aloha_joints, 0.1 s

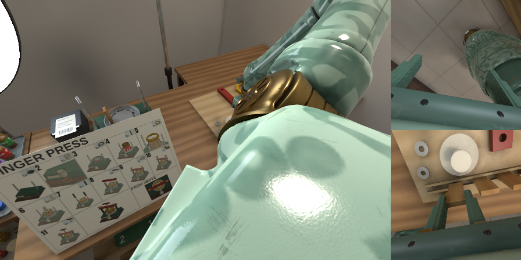R joints 35 122 -91 118 103 -34 36, 123 -571 920, 0 -1 -100, -55 -84 1, 30. L joints -36 64 -16 131 52 -78 71, 154 336 781, -1 0 -100, 0 -100 0, 110. Torso joints 376. Base. Head -63 51. Camera 87 -68 1408, 29 -57 -77, -89 -46 0
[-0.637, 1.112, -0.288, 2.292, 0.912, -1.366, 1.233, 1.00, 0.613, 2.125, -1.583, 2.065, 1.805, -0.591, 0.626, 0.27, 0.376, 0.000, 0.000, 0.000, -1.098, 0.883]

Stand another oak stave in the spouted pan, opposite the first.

[-0.634, 1.110, -0.290, 2.289, 0.912, -1.365, 1.230, 1.00, 0.623, 2.138, -1.481, 2.118, 1.824, -0.706, 0.613, 0.00, 0.377, 0.000, 0.000, 0.000, -1.098, 0.883]
